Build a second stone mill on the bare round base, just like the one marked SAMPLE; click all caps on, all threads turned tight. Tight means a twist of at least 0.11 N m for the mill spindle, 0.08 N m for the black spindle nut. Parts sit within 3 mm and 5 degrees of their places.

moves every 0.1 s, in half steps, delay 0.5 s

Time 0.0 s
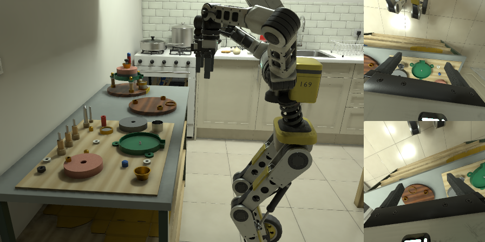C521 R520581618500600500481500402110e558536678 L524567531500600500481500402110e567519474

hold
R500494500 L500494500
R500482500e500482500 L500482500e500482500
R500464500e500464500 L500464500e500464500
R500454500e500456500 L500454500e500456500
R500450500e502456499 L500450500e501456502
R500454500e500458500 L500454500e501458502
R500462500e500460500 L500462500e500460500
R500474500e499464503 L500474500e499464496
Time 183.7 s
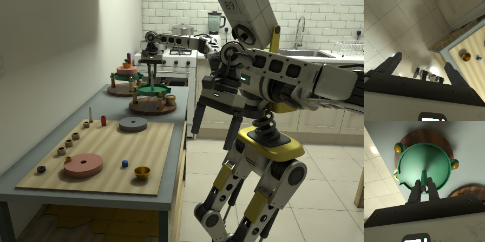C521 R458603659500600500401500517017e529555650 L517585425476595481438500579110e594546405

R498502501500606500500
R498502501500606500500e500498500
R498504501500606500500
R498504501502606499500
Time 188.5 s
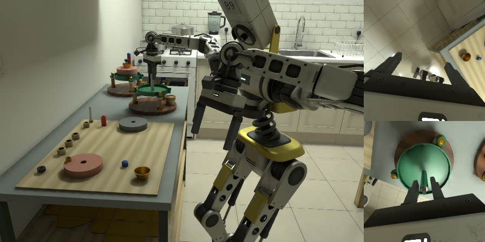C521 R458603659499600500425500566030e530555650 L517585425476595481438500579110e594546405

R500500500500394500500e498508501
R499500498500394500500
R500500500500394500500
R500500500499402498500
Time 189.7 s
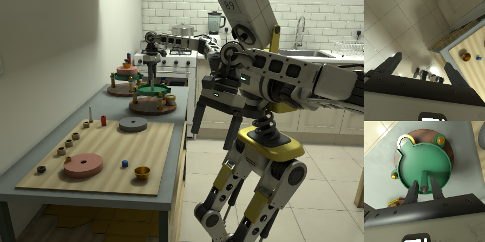C521 R458603659500600499459499409030e529556650 L517585425476595481438500579110e594546405

R500500500500544500500e498504501
R500500500500584500500
R500500500500602500500
R500500500500606500500e498502501
R500500500500606500500
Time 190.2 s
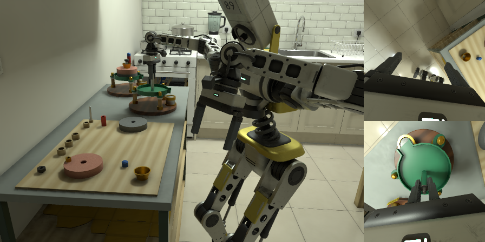C521 R458603659500600499459499409017e529556650 L517585425476595481438500579110e594546405

R500500500500606500500
R500502500500606500500
R498502501500606500500
R498502501500606500500e500500500
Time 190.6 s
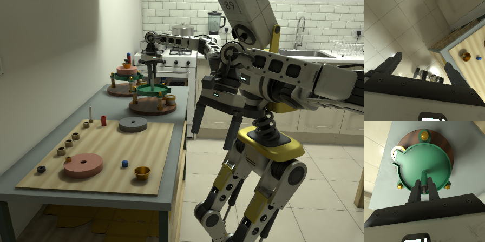C521 R458603659500600499419499441017e529556650 L517585425476595481438500579110e594546405

R498502501500606500500
R498502501500606500500
R498502501500606500500
R498502501500606500500e500500500
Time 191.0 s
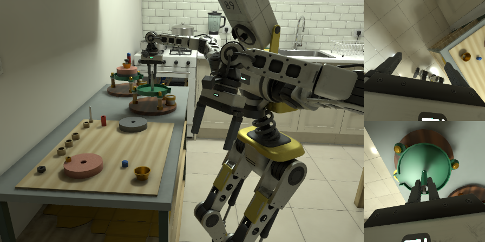C521 R458603659499600499401500517017e530556650 L517585425476595481438500579110e594546405

R498502501500606500500
R498502501500606500500
R498502501500606500500
R498502501500606500500e496500500
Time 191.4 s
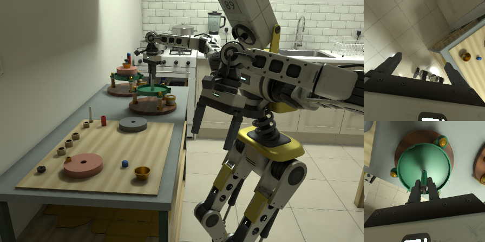C521 R458603659499600500444500583017e530555650 L517585425476595481438500579110e594546405

R498502501500606500500
R498502501500606500500
R500502500500606500500e500498500
R500502500500606500500
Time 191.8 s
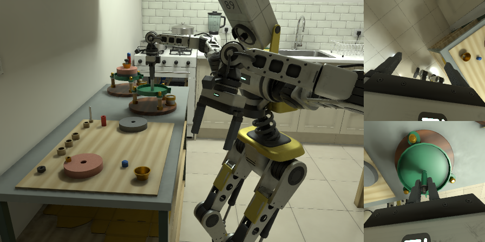C521 R458603659500600500529500596017e530553650 L517585425476595481438500579110e594546405

R498502501500606500500
R499502503500606500500
R501504502500606500500e500500500
R500504500500606500500
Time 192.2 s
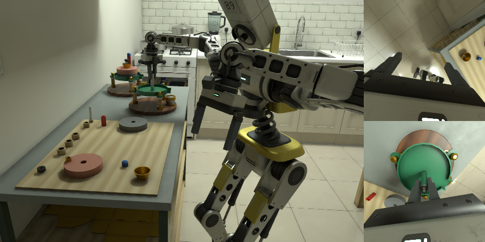C521 R458603659500600501584500554017e529553649 L517585425476595481438500579110e594546405

R500504500500606500500
R500504500500606500500
R500504500500598500500e500498500
R500504500500562500500
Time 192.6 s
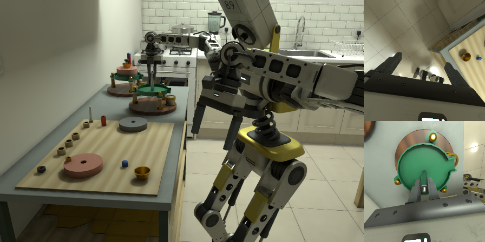C521 R458604659500600500598500478017e529552649 L517585425476595481438500579110e594546405

hold
hold
hold
R500504500500498500513
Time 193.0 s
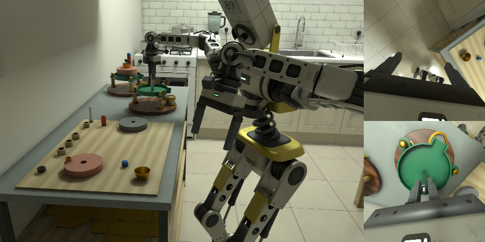C521 R458604659501600500552500415017e529551649 L517585425476595481438500579110e594546405

hold
hold
R500500500500500500500
R501498502500478500500
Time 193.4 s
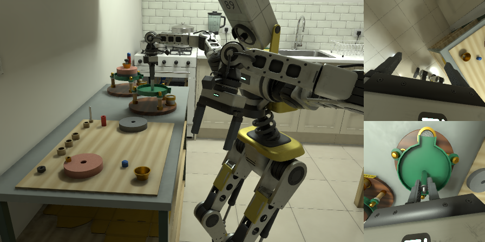C521 R458604659501600500527500404017e529551649 L517585425476595481438500579110e594546405

R501500502500436500500
R500500500500408500500
R500500500500400500500
R500498500500398500500e501510502
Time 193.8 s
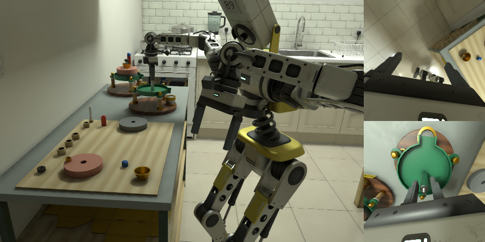C521 R458604659501600500527500404030e529551649 L517585425476595481438500579110e594546405

R500500500500398500500
R500500500500398500500
R500500500500398500500
R500500500500398500500e501508502
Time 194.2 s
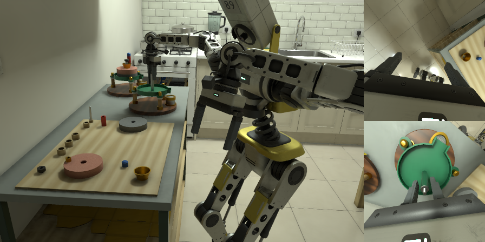C521 R458604659501600500576500436030e529551649 L517585425476595481438500579110e594546405

R500500500500398500500
R498500501500398500500
R500500500500400500500
R500500500500400500500e503508501
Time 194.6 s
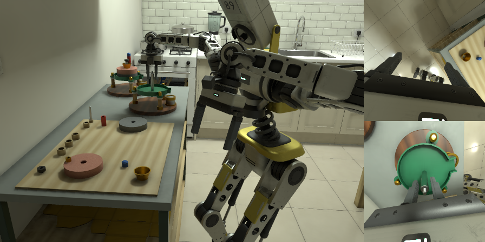C521 R458604659500600501600500497030e529552649 L517585425476595481438500579110e594546405

R500500500500398500500
R500500500500398500500
R500500500500398500500
R500500500500398500500e503508501
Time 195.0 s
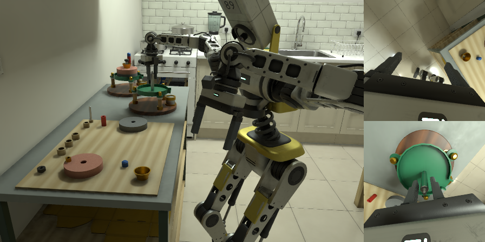C521 R458604659500600501567499574030e529553649 L517585425476595481438500579110e594546405

R500500500500398500500
R500500500500398500500
R500500500500398500500
R500498500500400500500e496510501
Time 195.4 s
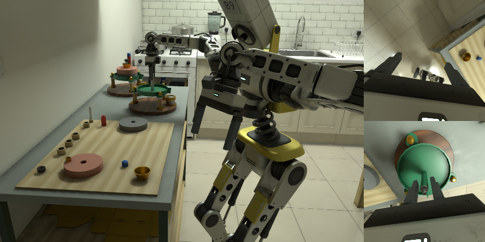C521 R458604659499600501506499600030e530554650 L517585425476595481438500579110e594546405

R500498500500400500500
R499500498500420500500
R500502500500462500500
R500500500
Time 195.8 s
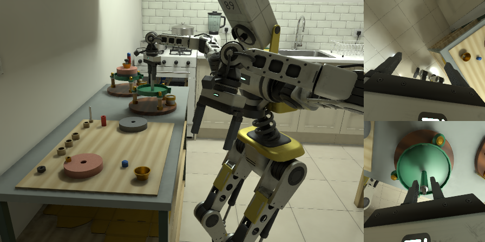C521 R458604659499600500435499576030e530555650 L517585425476595481438500579110e594546405

hold
R500500500500500500470
hold
hold
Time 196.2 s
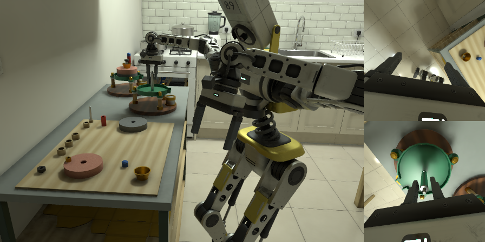C521 R458604659499600500402499522030e530556650 L517585425476595481438500579110e594546405

hold
R500500500500522500500
R500500500500558500500
R498500501500584500500
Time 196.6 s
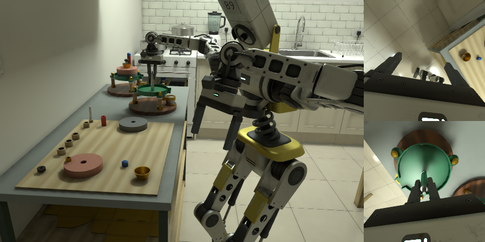C521 R458604659499600500402499522017e530556650 L517585425476595481438500579110e594546405

R498502501500594500500e500502500
R498502501500596500500
R498502501500594500500
R500502500500594500500
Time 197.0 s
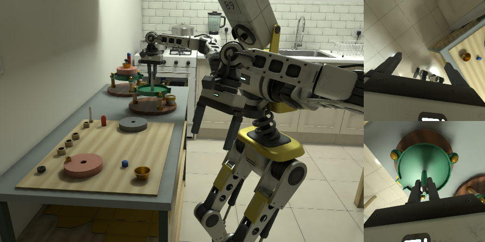C521 R458604659499600500409499541017e530556650 L517585425476595481438500579110e594546405

R498502501500594500500
R498502501500594500500e500500500
R498502501500594500500
R498502501500594500500
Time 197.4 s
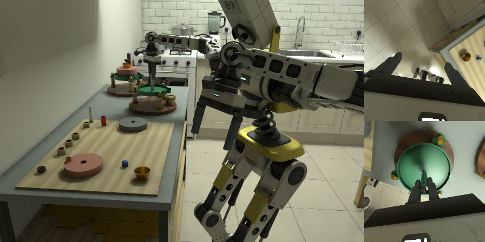C521 R458604659499600500450500586017e530555650 L517585425476595481438500579110e594546405

R500504500500596500500
R500504500500578500500e500500500
R500502500500548500500
R500502500500526500500
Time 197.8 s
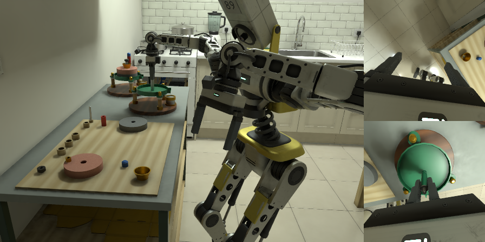C521 R458604659500600500527500596017e529554650 L517585425476595481438500579110e594546405

R500504500500518500500
R500502500500516500500
R500502500499512498500
R500502500499508498500
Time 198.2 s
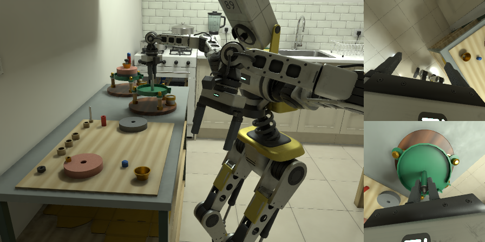C521 R458604659499600500571500571018e530553650 L517585425476595481438500579110e594546405

hold
hold
R500502500500512500500
R500502500500520500500
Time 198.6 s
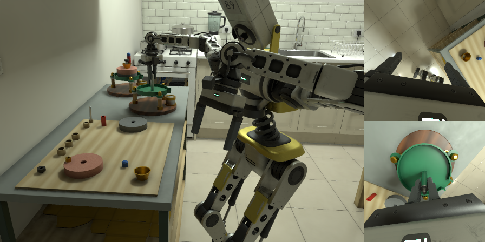C521 R458604659500600500580500561018e529553649 L517585425476595481438500579110e594546405

R500502500502522499500
R500502500502520499500
R500502500500518500500
R499502503500516500500
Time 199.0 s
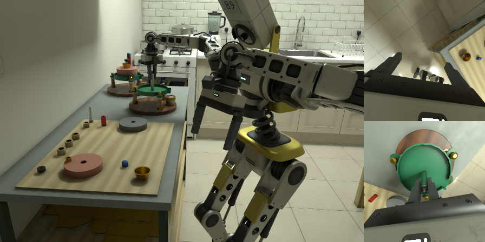C521 R458604659500600500581500559017e529553649 L517585425476595481438500579110e594546405

R499502503
hold
hold
R500502500502502499513 L498500501497498503500
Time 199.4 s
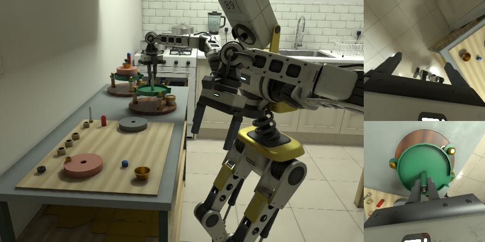C521 R458604659500600500589500546017e529553649 L517585425476595481438500579110e594546405

R500500500 L497498499494494507500
R501484502 L497498499490490513500
R500464500 L497498499487488516500
R500446500e491502499 L497498499488490513500
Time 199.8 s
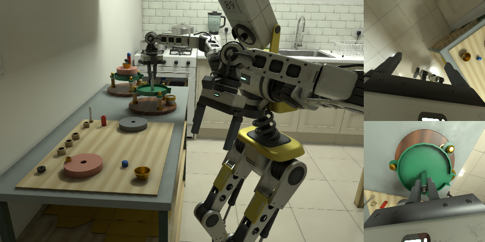C521 R458604659500600500591500542017e529553649 L517585425476595481438500579110e594546405

R500440500 L497498499493494509500
R500450500 L498500501495496504500
R500468500 L500500500497498503500
R500476500e499486496
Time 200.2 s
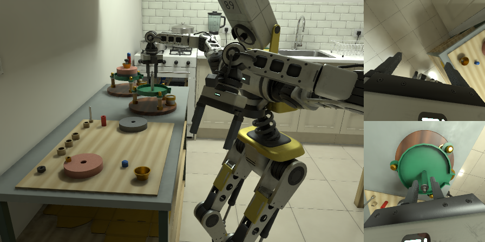C521 R458602659500600501591499541030e529552649 L516585425471592474434500575110e595546405

R500478500e500482496
R500486500
hold
hold
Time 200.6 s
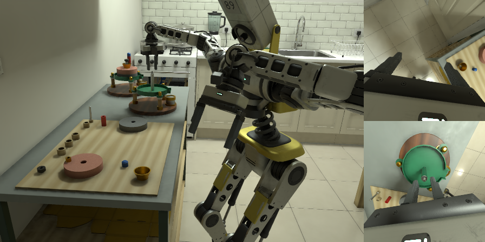C521 R458590659500600501591499541030e528552649 L516585425466588468431500572110e595546405

hold
hold
B500500496
B500500489
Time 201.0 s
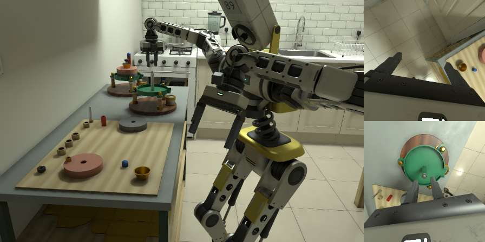C521 R458587659500600501591499541030e527550648 L516585425466588467431500572110e596546405

B500500480
B500500472
R503500501 L498500501 B500500464
B500500457
R501500502 B500500451
R501500502 B500500445
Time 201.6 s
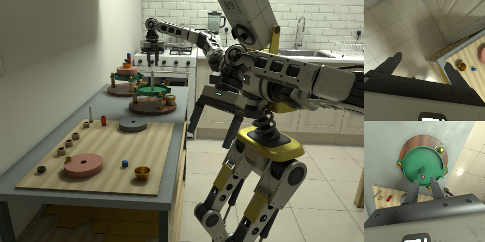C521 R460587661500600501592499539030e529550649 L514585426465588468432500573110e594546405

L498500501 B500500438
B500500433
B500500429
B500500425
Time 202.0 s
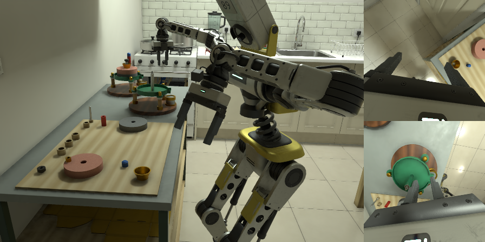C521 R474587672500600501596499530030e542550653 L503585433462588472440500580110e580546404

B500500421
L501500502 B500500419
R503500501 B500500418
B500500418
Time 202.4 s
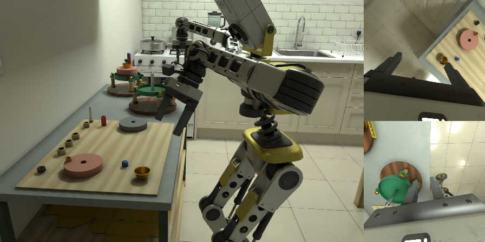C521 R502587689501600501599499512030e564550657 L486585448458588479455500589110e556546405

B500500418
B500500419
B500500421
B500500424
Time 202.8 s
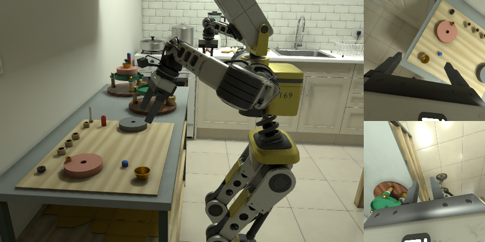C521 R541587702501600501599499488030e594550657 L469585472454588490478500597110e527546413

B500500427
R497500499 B500500431
B500500436
L499500498 B500500442
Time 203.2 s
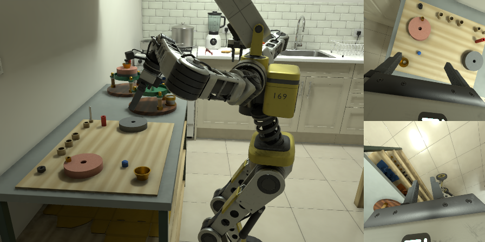C521 R584587705501600501593499464030e625550648 L457585500453588501503500600110e498546429

B500500448
B500500455
R498500501 B500500462
B500500469
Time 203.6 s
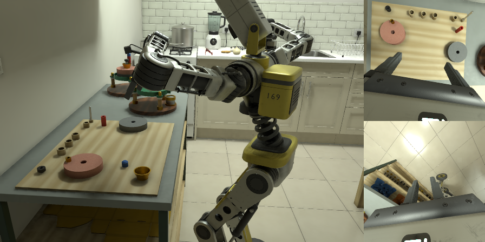C521 R623587699501600500583500444030e649550634 L453585527454588512525500597110e477546449

B500500477
L499500498 B500500485
R498500501
L499500498
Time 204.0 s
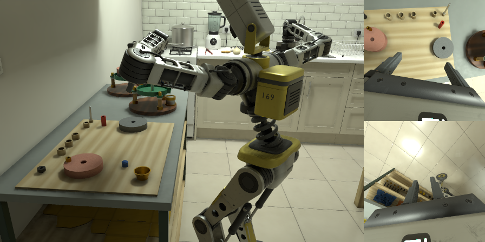C521 R649587689501600500572500431030e665550621 L453585547457588519540500592110e465546466

hold
hold
hold
R482504492502494499500e503490490 L491518504501498502460
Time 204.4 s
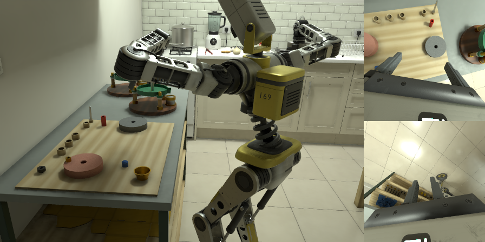C521 R660587683501600500567499426030e671550614 L455585556459588522547500588110e461546474

R459508484503488497500e503478481 L480538508502496506460
R434510474504482494500 L465564514506494510460
R412514468507476495500 L455582518507494512460
R404516463509472494500 L452592519506494515460
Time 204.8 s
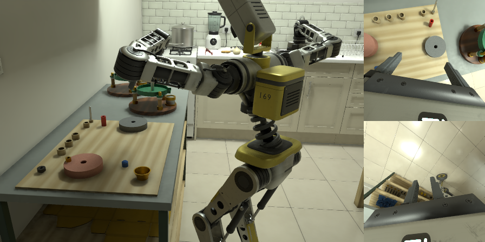C521 R660587683501600500567499426030e671550614 L455585556459588522547500588110e461546474

R401518462509472494500 L450592520507492517460
R401518462507472497500 L452590519508492514460
R400518464507472497500e492516524 L455584518508492514500e487520531
R400516464509470496500e488522535 L463568515505494513460
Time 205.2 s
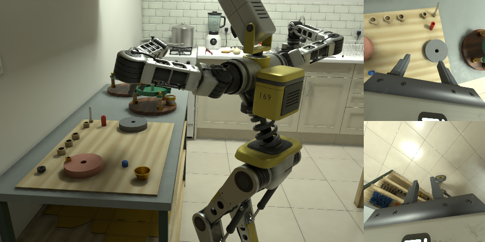C521 R649589679504600503575499433030e671547611 L449595558453585523544500590070e460549475

R400516464509470496500 L472550511504496509470
R401518462507472497500 L483532507
R399518462508472499500 L491516504501498502500
R400518464510472498500 L496506501
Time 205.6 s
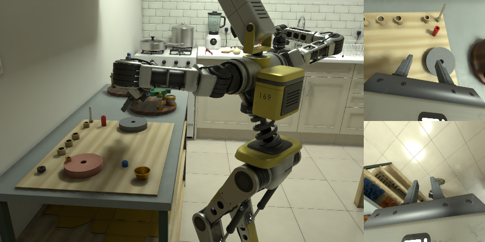C521 R627593671507599511587499451030e672546611 L439615562443579524539500592043e457556479

R400518464510472498500 L500502500501500502500
R399518462509472501500e416584582
R399516462509472501500e402576573
R397516463509472501500e396558563
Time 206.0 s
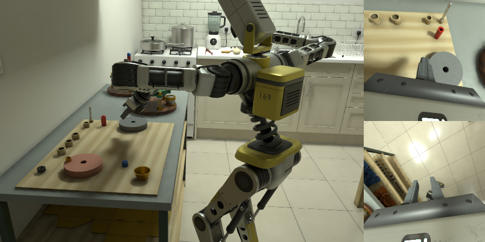C521 R603597662506598520596499474030e665554624 L433625564438575524536500593000e455559485

R397518461509472501500e393532551
R397518461511470500500e398512542
R397516463512470502500e401496533
R397516463510472503500e404484525
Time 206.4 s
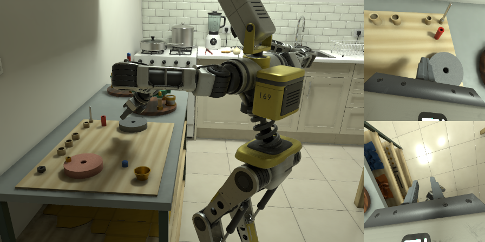C521 R583600655502596527600500492030e653567638 L433625565437574524536500593000e455559485

R398516461508472503500e408472517
R398516461508472503500e407468511
R397516461509472505500e409472504
R397516461509470505500e407490494
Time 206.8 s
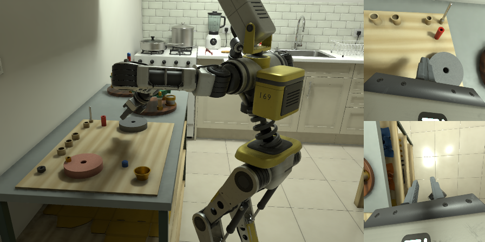C521 R561604647496594535599499514030e630576650 L433625564437574524536500593000e455559485

R397516461509470505500e412502490
R396520459507472506500
R396516459507472508500
R396516459507470508500
